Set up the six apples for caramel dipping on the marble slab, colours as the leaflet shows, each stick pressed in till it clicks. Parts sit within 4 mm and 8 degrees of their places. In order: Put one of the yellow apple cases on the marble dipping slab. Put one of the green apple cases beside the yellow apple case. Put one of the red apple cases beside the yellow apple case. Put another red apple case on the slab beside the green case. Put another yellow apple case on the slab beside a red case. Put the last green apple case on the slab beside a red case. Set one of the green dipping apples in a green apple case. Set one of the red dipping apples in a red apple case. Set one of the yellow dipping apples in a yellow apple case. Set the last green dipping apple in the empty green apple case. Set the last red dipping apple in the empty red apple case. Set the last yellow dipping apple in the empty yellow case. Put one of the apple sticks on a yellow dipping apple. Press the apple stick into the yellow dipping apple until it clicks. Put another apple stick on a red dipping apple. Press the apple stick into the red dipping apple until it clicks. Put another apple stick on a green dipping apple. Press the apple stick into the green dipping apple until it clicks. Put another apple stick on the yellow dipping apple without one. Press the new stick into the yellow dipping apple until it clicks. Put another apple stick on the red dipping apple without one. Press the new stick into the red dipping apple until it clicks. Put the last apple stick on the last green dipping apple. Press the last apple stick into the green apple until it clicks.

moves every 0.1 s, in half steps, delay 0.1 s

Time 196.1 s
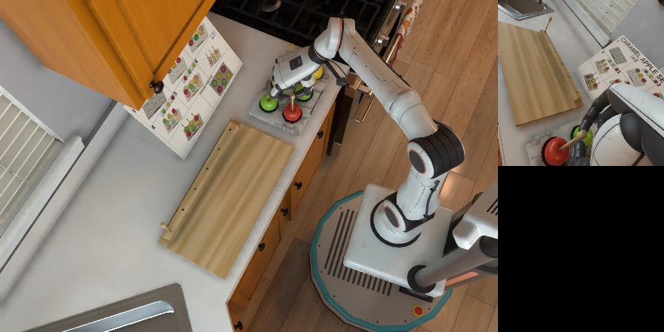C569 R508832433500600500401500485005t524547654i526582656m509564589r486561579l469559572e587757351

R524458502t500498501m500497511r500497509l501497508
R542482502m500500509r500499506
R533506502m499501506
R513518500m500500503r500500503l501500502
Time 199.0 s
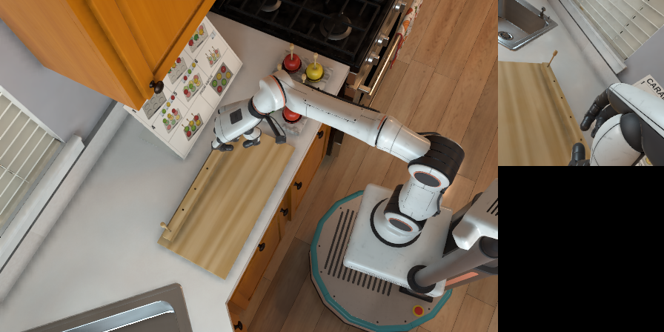C569 R461825384501600501401501485012t524543655i524591657m509562605r486557594l470555585e584757346

R422498429
R422500429
R423500427
R423498427498500504500
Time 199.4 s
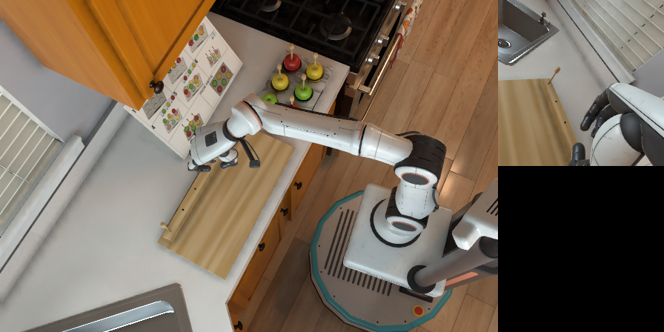C569 R446825371501600501401501485012t524543655i524591657m509562605r486557594l470555585e578758347

R422496429
R422498429
R422498429
R422498429
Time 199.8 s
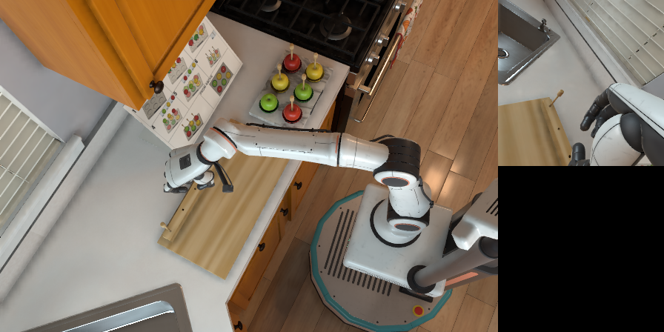C569 R430825354501600500401501485012t524543655i524591657m509562605r486557594l470555585e565760347

R422498429
R424500430
R432512436
R444526447
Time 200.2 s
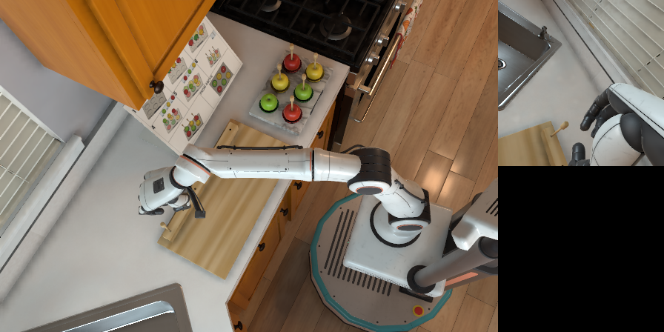C569 R411826337501600500401501485012t524543655i524591657m509562605r486557594l470555585e546769344

R469534470
R490532490
R501518503
R503504504499500502500
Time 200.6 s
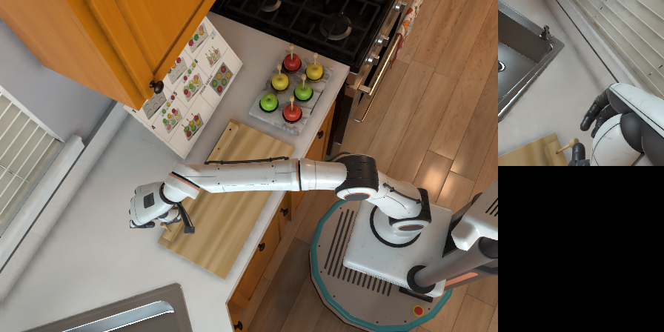C569 R407833333500600500401501485012t524543655i524591657m509562605r486557594l470555585e543771342

hold
hold
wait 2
R503496504
hold
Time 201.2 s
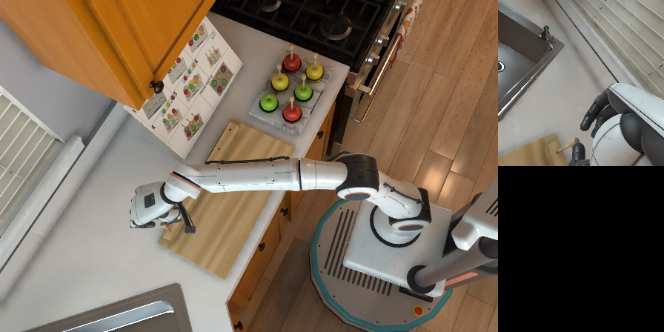C569 R407833333500600500401500485012t524543655i524591657m509562605r486557594l470555585e543771343

hold
R504498502
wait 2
R504516502
R504532502
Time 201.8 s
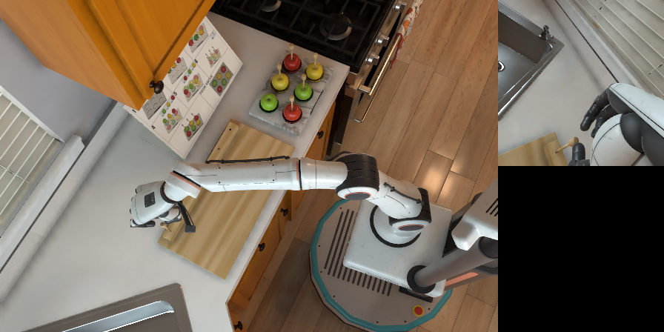C569 R407833333500600500401500485012t524543655i524591657m509562605r486557594l470555585e543771343

R502534501
R502522501
R504510500
hold
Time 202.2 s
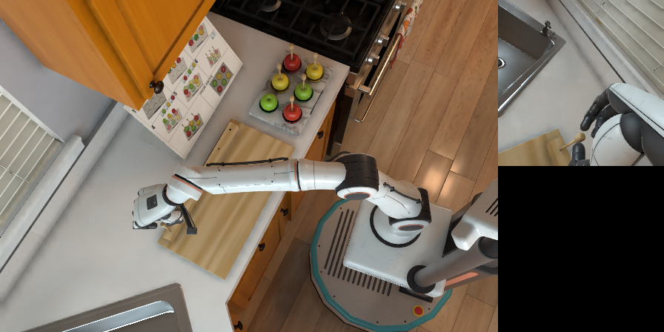C569 R407840333500600500401500485012t524543655i524591657m509562605r486557594l470555585e543771343

hold
hold
R502500501t500501500i500497500
Rt501503500i501494500
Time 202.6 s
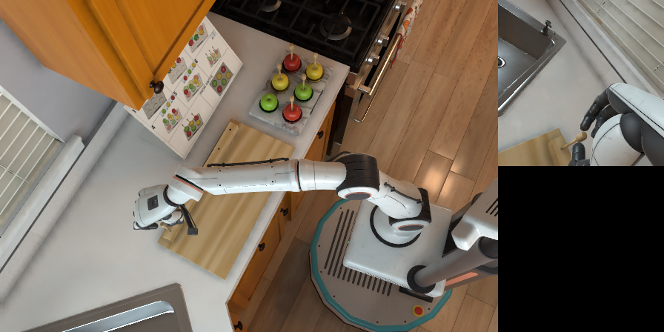C569 R407840333500600500401500485012t524543655i524591657m509562605r486557594l470555585e543771343

R501500503
Rt500503500i501494500
R504498502t500503500i501494500
Rt500503500i501494500
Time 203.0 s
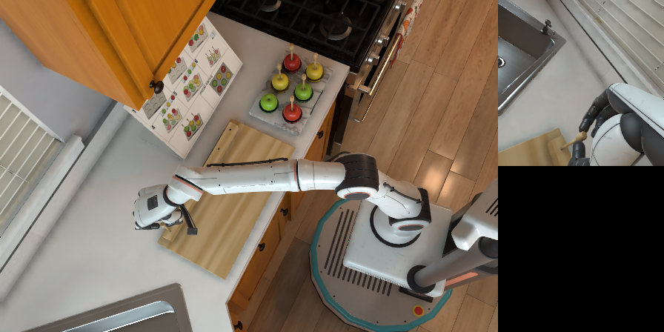C569 R407840333500600500401500485004t524547655i526583657m509562605r486557594l470555585e543771343

Rt500503500i500494500
Rt500499499i500499499
Rt500504498i500496497m500500499r500500499l501500499
Rt501508496i502492495m500500496r500500496l501500496
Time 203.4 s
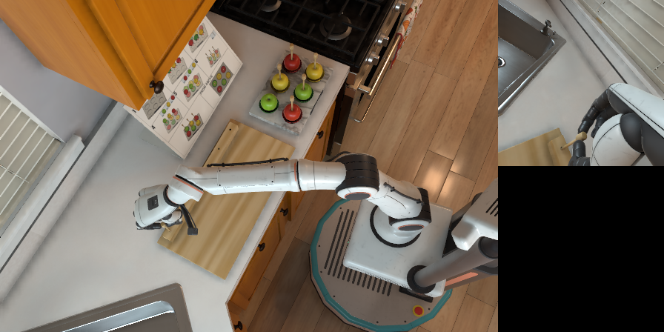C569 R407840333500600500401500485002t524548654i526580657m509562605r486557594l470555584e543771343

R505494498t501512495i502489494m500500495
R508488498i502490495m500500495r500500496l501501496
R507478499t502512495i502489495m500500495r500500496l501501496
R506470501m500500496r500500496
